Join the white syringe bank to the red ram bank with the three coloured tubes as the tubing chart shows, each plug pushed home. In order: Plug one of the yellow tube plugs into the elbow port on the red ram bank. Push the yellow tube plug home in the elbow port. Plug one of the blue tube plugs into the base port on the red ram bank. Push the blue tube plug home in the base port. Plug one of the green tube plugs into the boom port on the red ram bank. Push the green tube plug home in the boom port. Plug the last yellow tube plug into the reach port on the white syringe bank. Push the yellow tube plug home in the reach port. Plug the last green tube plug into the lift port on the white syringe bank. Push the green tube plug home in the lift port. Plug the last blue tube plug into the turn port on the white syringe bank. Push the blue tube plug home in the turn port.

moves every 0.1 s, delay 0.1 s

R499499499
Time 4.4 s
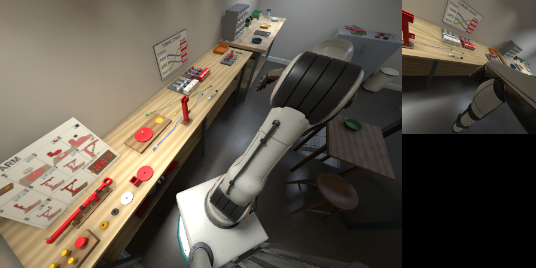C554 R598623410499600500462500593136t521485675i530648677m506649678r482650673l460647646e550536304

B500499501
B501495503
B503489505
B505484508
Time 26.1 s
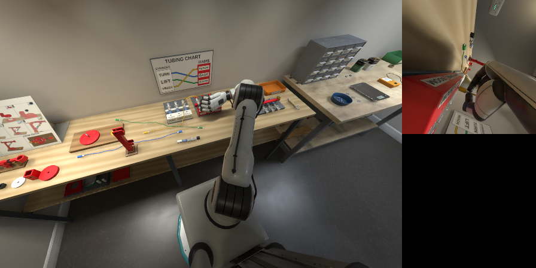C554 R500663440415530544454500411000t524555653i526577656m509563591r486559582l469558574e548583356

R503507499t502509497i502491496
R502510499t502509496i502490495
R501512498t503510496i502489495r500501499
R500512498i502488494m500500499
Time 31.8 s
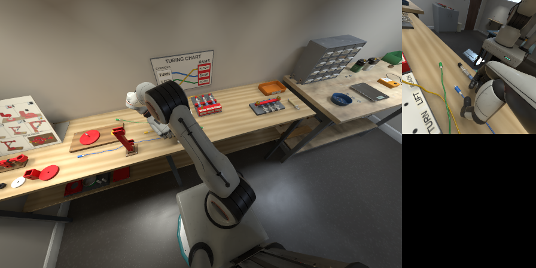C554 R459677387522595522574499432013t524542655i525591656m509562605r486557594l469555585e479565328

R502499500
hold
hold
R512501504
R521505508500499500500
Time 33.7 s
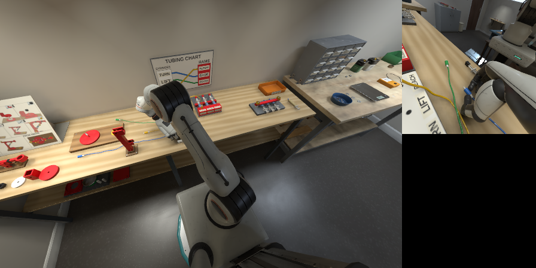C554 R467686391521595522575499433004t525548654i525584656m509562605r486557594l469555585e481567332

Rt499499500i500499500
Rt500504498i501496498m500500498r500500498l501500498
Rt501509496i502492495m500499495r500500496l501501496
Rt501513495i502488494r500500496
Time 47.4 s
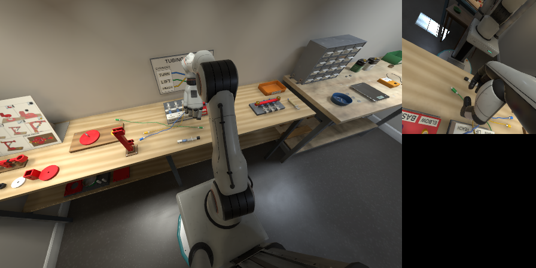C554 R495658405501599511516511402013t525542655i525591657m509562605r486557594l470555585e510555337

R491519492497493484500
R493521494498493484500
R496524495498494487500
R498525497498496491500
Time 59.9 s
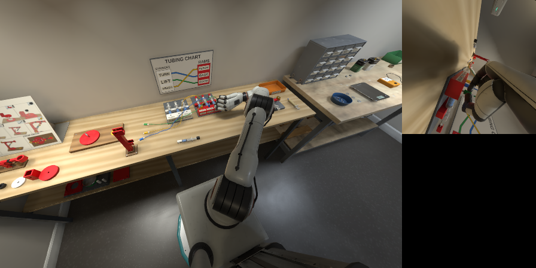C554 R530667448422530556442499419000t525553654i526580657m509564589r486561579l469559572e562595356

R499505498
R499505499
R498506499
hold
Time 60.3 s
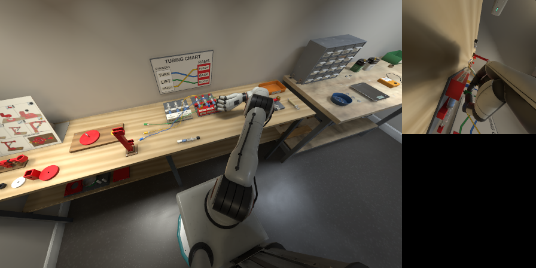C554 R529668448422530556442500419000t524553654i526580657m509564589r486561579l469559572e562596357

hold
R499504499
hold
Rt504510495i502490494
R499502499t501503498i501496498
R498500500t500499500i500501500
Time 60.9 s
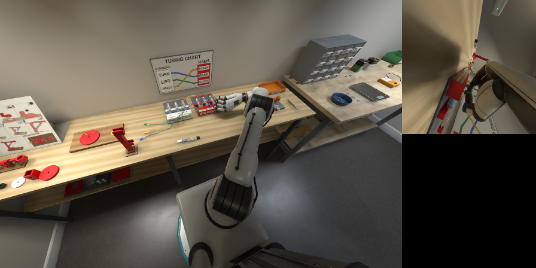C554 R529668448422530556442500419000t524553654i526580657m509564589r486561579l469559572e562596356

R498499500t500499500
R498497500t500498500i500502500
R496489501t500497500i499503500
R494482502t501502500i500498499m499498517r500496514l501496512
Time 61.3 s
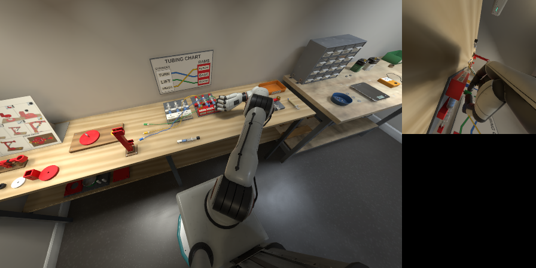C554 R529667448422530555442499419001t523551654i526582657m509564589r486561579l469559572e561596356

R495486501t501507498i501493497m500497513r500496511l501497510
Rt502510497i502490496m500499504r500499504l501499503
Rt501508497i501492496m500500495r500500496
R500501499t501503499i501496499r500501496
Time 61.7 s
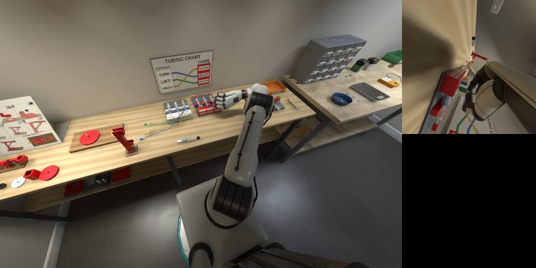C554 R528663449422530555442500419000t524555653i526578655m509562598r486558588l470557580e560593356

Rt501503499m500500496r500501496l501501497
Rt501504498i501495498m500500496r500501496l501501497
Rt501506497i501494497m500500496r500501496l500501497
Rt501508497i501492496m500501497r499501497l500501497
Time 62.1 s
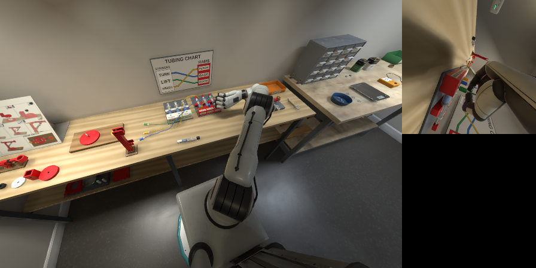C554 R528663449422530555442499419000t524555653i527578655m509562592r486559582l470558575e560593356

R500501498t502510496i502491495m500501497r499501497
R501503498t502511496i502489495m500502498r499502498l500501498
R503505498t502511495
R503508498t502511495i502488494m500501499
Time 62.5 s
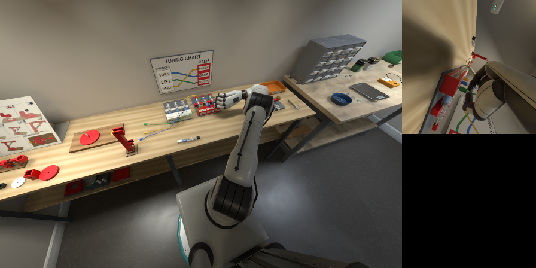C554 R528663450422530556442499419000t524556653i527578656m509563590r485560580l469559573e560593356

R502510499
R501512499
R500512499500500500500
R502511498
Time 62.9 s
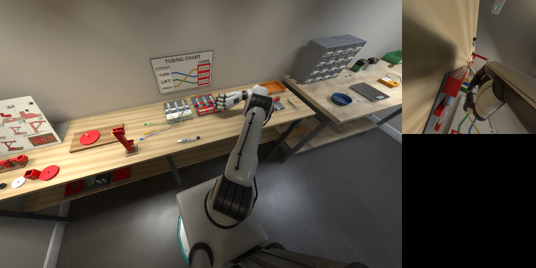C554 R529665450422530556442499419000t522556653i527578656m509564589r485561580l469559572e561595357

hold
R500505498t504506497i501492495m500499504r500499502l501499502
R497500497t503497500i499501499m500497510r500497509l501498505
R497499497t503491502i499508500m500498510r500498507l502496508
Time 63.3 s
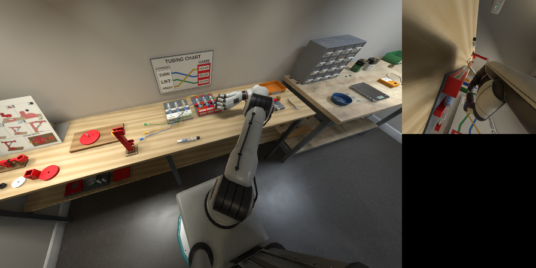C554 R528665449423531556441499419000t522555653i526578656m509562593r486559583l469558575e561594356

R498499498t503491502i499509501r500498510l501498509
Rt501492501i499507501m500500503r500499507
Rt500497500m500500503r500499504
Rm500500503r500500502l500500502
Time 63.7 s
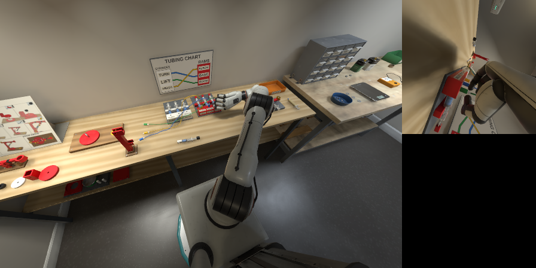C554 R528665449422530555442499419008t525546654i525587657m509561601r486557593l470556584e561594356

Rt500501500i500499500m500500503
Ri500499500m500500503
Rm499501503
R500499498
hold
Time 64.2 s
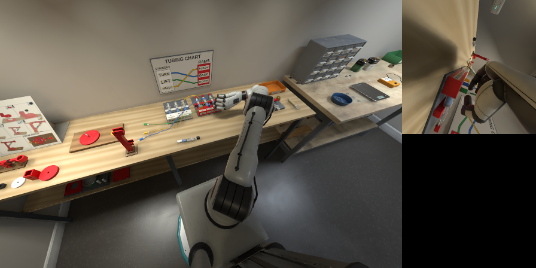C554 R528665449422530555442499419007t524546654i525587657m509561605r486557594l469556585e561594356

hold
hold
R505489495500502500500t500496500i499504500
R511479490500503500500
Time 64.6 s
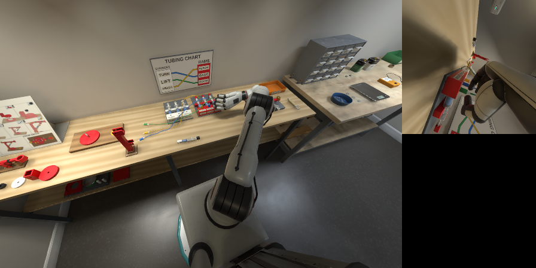C554 R529664448423530556441499420008t525546654i525588657m508562605r486557594l469556585e561592355

R515472485503503499500
R513473483507502499500
R507474483512501498500
R500477483516499497500
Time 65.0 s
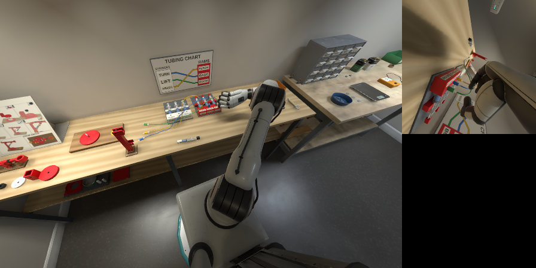C554 R534652442426525563437509423013t524542655i524591657m508562605r486557594l469556585e562576348

R491483482518498496500
R484488482518497496500
R478493484517495496500
R476497487517494496500
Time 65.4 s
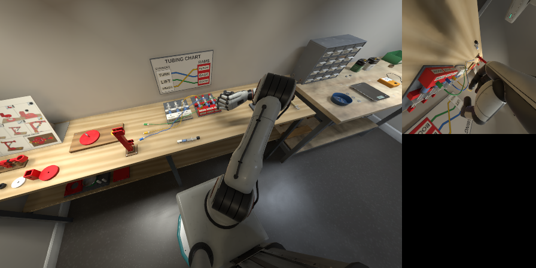C554 R530646436426512566440530426013t524542655i524591657m508562605r486557594l469556585e560566342

R476500488517494495500
R476500489517494495500
R476500489516494495500
R476501490516494495500
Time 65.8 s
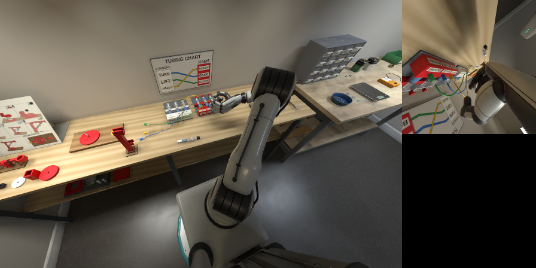C554 R518646431420499560450556434013t524542655i524591657m508562605r486557594l469556585e553558338

R477502490516494494500
R478502490516494494500
R477501490516493494500
R478501490515493494500
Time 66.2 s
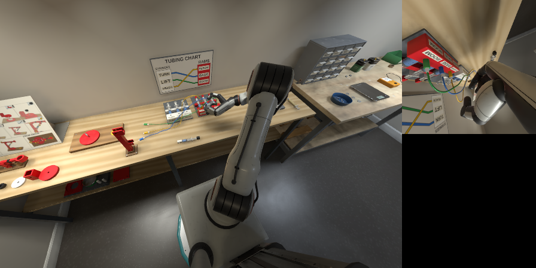C554 R509646427415492552459573445013t524542655i524591657m508562605r486557594l469556585e549555336

R478500491516493494500
R479501491516493494500
R479501491515493494500
R479501491515493494500
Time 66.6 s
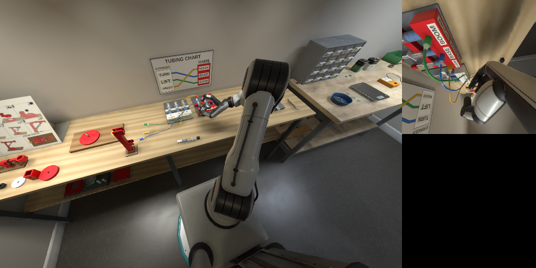C554 R498647422409488539473589464013t524542655i524591657m508562605r486557594l469556585e544551333

R479501491515492494500
R480500491516492494500
R480500492515493493500
R480500492515493493500
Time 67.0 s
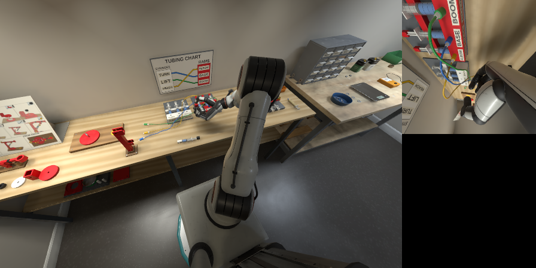C554 R489648418404488526483597482013t524542655i524591657m508562605r486557594l469556585e540549332

R480500492515492494500
R481501492515492494500
R481501492515492493500
R481500492515492493500
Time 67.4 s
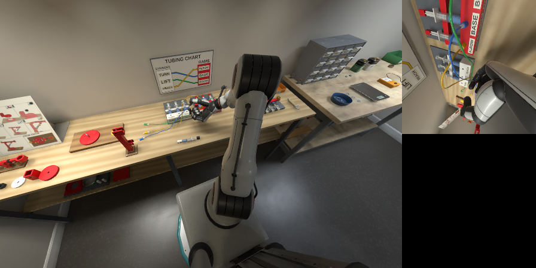C554 R480649415401493512493600504013t524542655i524591657m508562605r486557594l469556585e536547329

R481500493515491494500
R481500492514491494500
R481500493514491494500
R482499493515491493500
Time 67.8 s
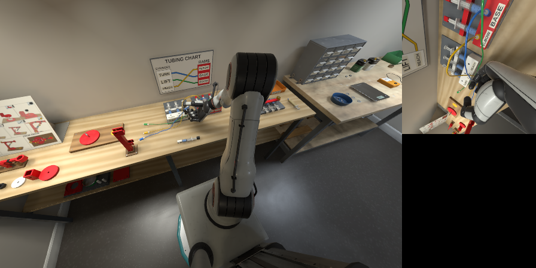C554 R472650411400501497500597526013t524542655i524591657m508562605r486557594l469556585e532545327

R481500493515491493500
R481499493514491494500
R482500492514491494500
R482500493514491494500
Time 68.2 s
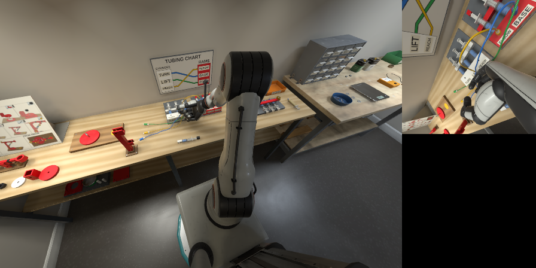C554 R464650408402513484503588547013t524542655i524591657m508562605r486557594l469556585e528543325

R482499493515491494500
R481499493515491494500
R482499492514491494500
R482499493514490494500
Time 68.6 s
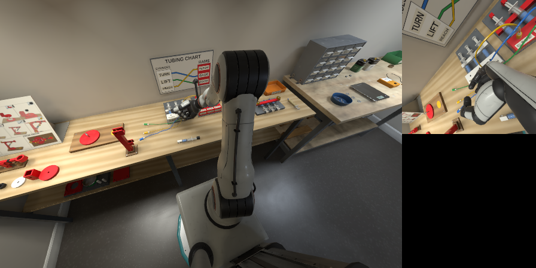C554 R455652404408528473502573568013t524542655i524591657m508562605r486557594l469556585e523541321

R482499493514490494500
R481499493514490494500
R481499493514490494500
R482499493514491494500
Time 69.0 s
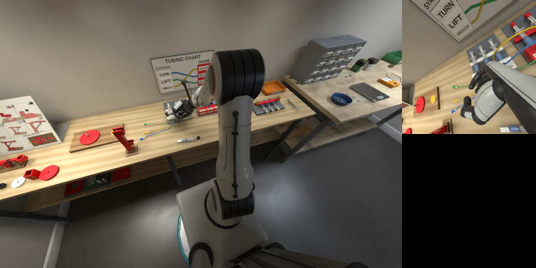C554 R448652401415541467497559581013t524542655i524591657m508562605r486557594l469556585e521540319

R482499492514490494500
R482498492514490494500
R481498493514490494500
R481499493513490494500
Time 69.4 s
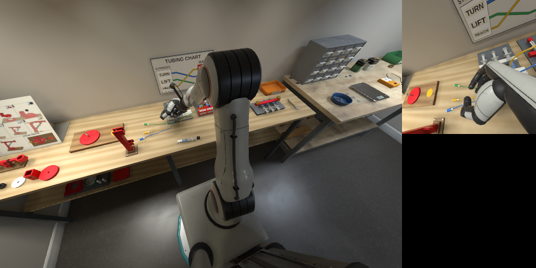C554 R439653398427558464486538591013t524542655i524591657m508562605r486557594l469556585e517538315

R481499493513490494500
R481499493514489494500
R481500492514489494500
R482501492513490494500
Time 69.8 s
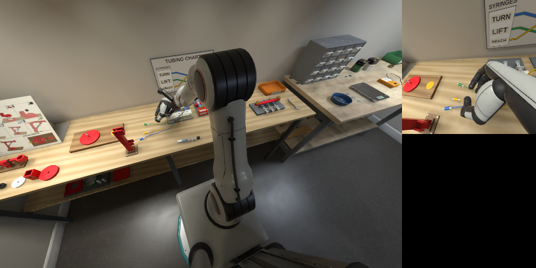C554 R432654395438570466475523594013t524542655i524591657m508562605r486557594l469556585e514538313

R482504492513489493500
R482506493513489493500
R483509493512489493500
R485512493512490492500
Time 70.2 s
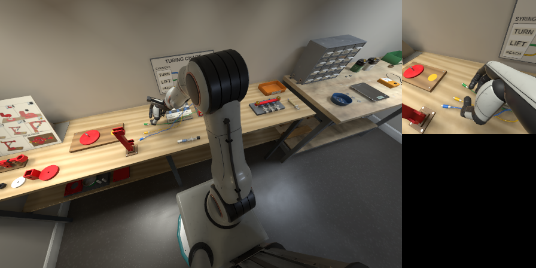C554 R424658393452583472460508591013t524542655i524591657m508562605r486557594l469556585e511538312

R487516494512490492500
R490517495511490492500
R495510498507494495500
hold
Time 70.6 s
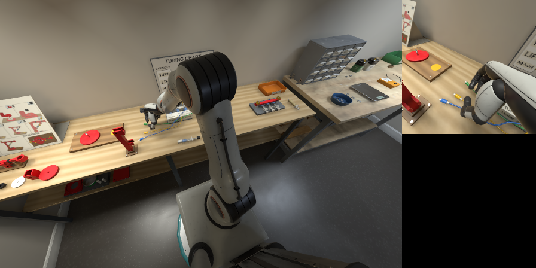C554 R420665391466592480447499585013t524542655i524591657m508562605r486557594l469556585e506540313

hold
hold
R501499499500500500500
hold
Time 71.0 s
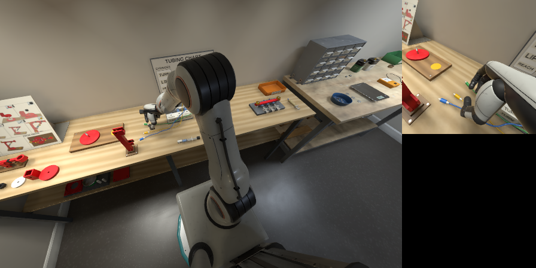C554 R420665391467592480447499585013t524542655i524591657m508562605r486557594l469556585e505540313

R500506499502498498500
R498519499504495495500
R498526498503495494500
R499523499501497496500
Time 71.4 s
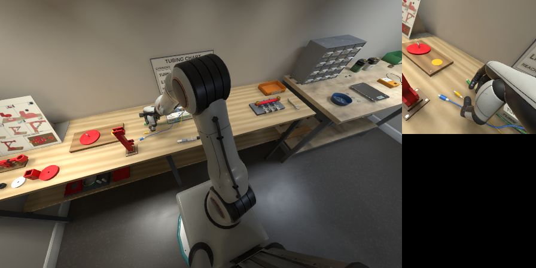C554 R419671391473594482443499582013t524542655i524591657m508562605r486557594l469556585e503541315

R500514500500499498500
R501505499
hold
hold
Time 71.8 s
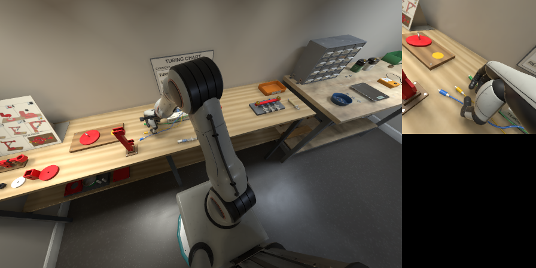C554 R419677391476595482441501581013t524542655i524591657m508562605r486557594l469556585e500544318

hold
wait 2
R503499500
hold
hold
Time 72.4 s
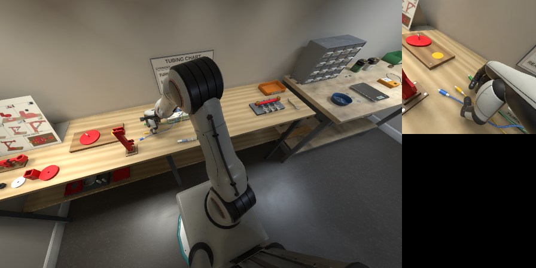C554 R420677391476595482441501581013t524542655i524591657m508562605r486557594l469556585e501544318

hold
R491504498500498500500
R482510496500496500500
R480516495500495500500
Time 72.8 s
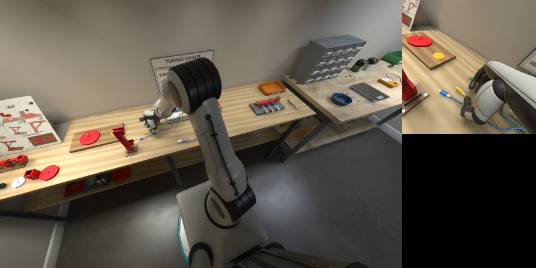C554 R416679390477595481439501579013t524542655i524591657m508562605r486557594l469556585e498546320

R484516497500496501500
R492514498
R499511500
R501506501
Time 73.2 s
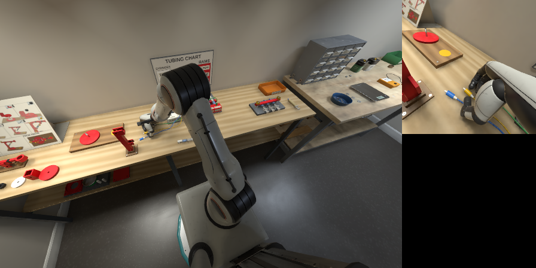C554 R411686389477595479436501577013t524542654i524591657m508562605r486557594l469556585e494550323

hold
Rt500507500i501495500
hold
R502502499500499500500
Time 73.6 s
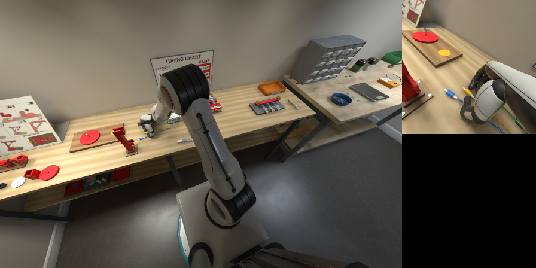C554 R411686390477595480436501577008t525546654i525587656m508562605r486557594l469556585e494551324

Ri500496501
R501502500i500496501
Ri500496501
Rt499503500i500495500
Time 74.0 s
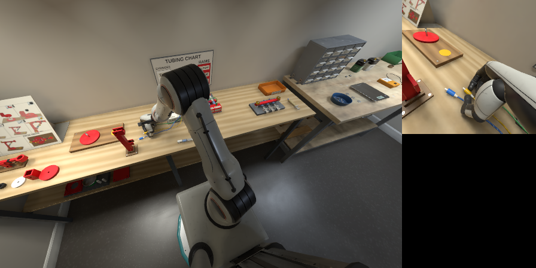C554 R411686390477595480435501576004t526548654i526583656m508562605r486557594l469556585e494551324

Rt499499500i500499500
Rt499504498i500496498m500500499r500500498l501500498
Rt500510496i501491495m501500495r500500496l501500496
Rt500514495i502487494r500500496
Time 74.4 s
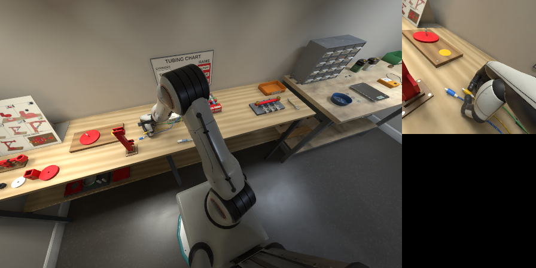C554 R411686389477595479435501576000t525549653i526580655m509562603r486557592l470556583e494551324

Rt501513495m500500495r500500496l501501496
Rm500500496r500500496l501501496
Rt501513495m500500496r500501496
Ri502489494m500500496r500501496l500501497
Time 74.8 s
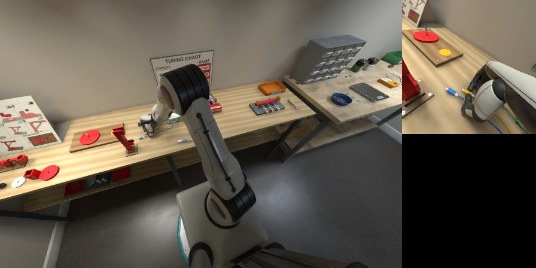C554 R411686389477595479435501576000t525551653i526579655m509562597r486557587l470557578e494551324

Rm500500496r500501496l500501497
Rt501513495m500500496r500501496l500501497
R501496500501500500500m500500496r500501496l500501497
R501488500503500500500
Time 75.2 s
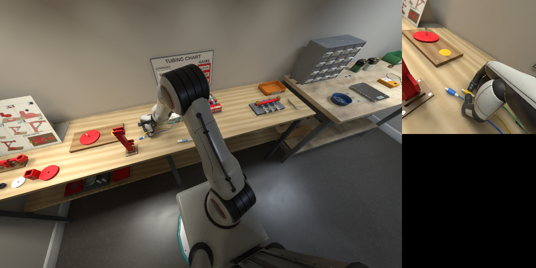C554 R411686389477595480436501576000t525551653i526579655m509562592r486558582l469558574e494551323

R501477499507499498500m500501497r499502498l500501498
R501466498512498495500t502512495i502489495m500502498
R503461499516497493500t502513495i502488495r499502499
R506462501517497492500i502488494r500502499
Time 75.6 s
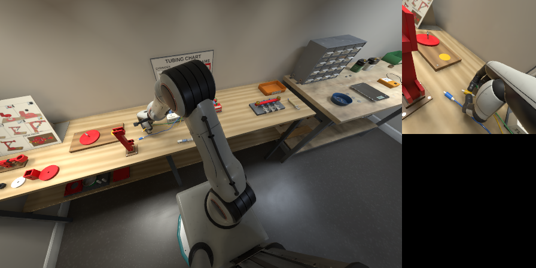C554 R412673390483598495433492574000t523551654i526579656m509564589r485560580l469559572e498543314

R513465505517499490500
R521471510516501489500t503513494
R528478514515503489500
R533486517514504488500
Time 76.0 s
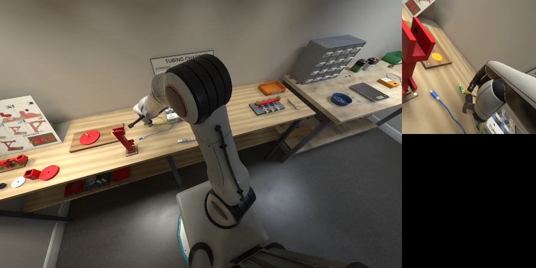C554 R420660396498598520432484572000t523551654i526579656m509564589r486561579l469559572e503537304

R534492518514504487500
R535495519513505485500
R536495519513505485500
R535495519512505485500
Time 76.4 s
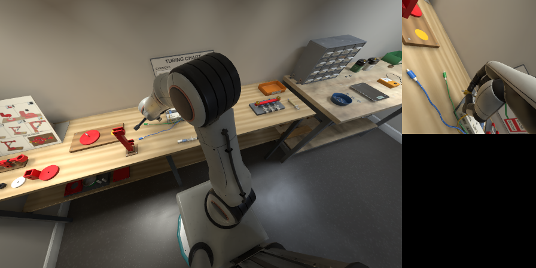C554 R434657404516592535434483573000t523551654i526579656m509564589r486561579l469559572e505536302

R535495519512505484500
R534496519512505484500
R535496519512505484500
R535495519511506483500
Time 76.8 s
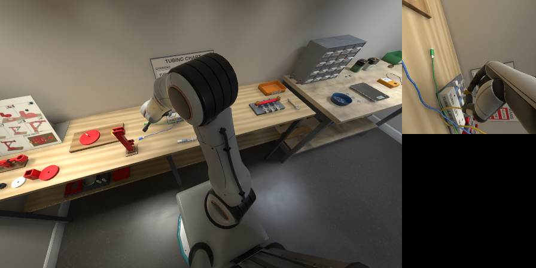C554 R452654415541576550436485575000t523551654i526579656m509564589r486561579l469559572e503537304

R534496519511506483500
R533497519510505483500
R532500519509505483500
R532504518509505483500
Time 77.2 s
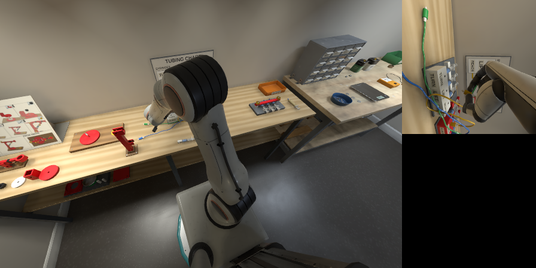C554 R467652424561556556438490578000t523551654i526579656m509564589r486561579l469559572e499541310

R528512516508504482500
R523521514506503481500
R515525510504502484500
R509523506502501489500
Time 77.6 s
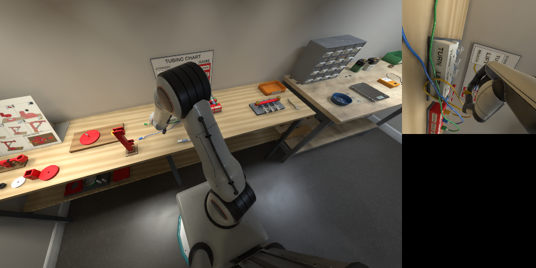C554 R477657430574536557440497580000t523551654i526579656m509564589r486561579l469559572e494547318

R505515503501501494500
R503507500t503511495i502490494
Rt502508497i501492497m500500499
Rt502506498i501494498
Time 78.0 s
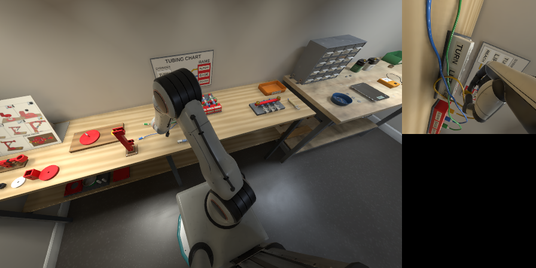C554 R479662431577530556441501581000t523551654i526579656m509564589r486561579l469559572e489553323

hold
R502501500
R503506500501500501500m500500501
R503508500
